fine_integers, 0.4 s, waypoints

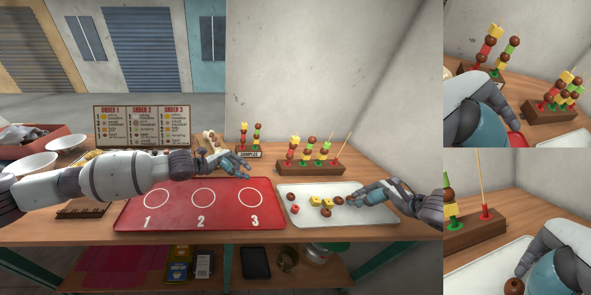R 681 -423 32, 32 38 -87, 77 -64 1, 18, tips 21 32 153, 22 86 155, 9 54 93. L 681 -5 106, -7 -89 -44, -100 6 3, 16, tips 21 -32 153, 23 -83 155, 8 -54 92. Base. Head 10 34. Camera 241 15 508, 82 14 -56, 17 -98 0
68116,-42300,3245,-25750,-12047,-6943,1780,2141,3179,15306,2239,8595,15483,886,5404,9261,68103,-505,10598,14892,-15601,8957,1585,2120,-3239,15336,2263,-8331,15530,810,-5396,9221,0,0,0,1736,5924

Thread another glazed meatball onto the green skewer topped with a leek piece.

68085,-42229,3137,-25754,-12047,-6961,1072,2141,3503,15259,2309,8135,15400,883,5413,9281,68048,-492,10642,14887,-15604,8965,1602,2135,-3255,15338,2292,-8246,15525,848,-5413,9188,-25,8,-1,1734,5923
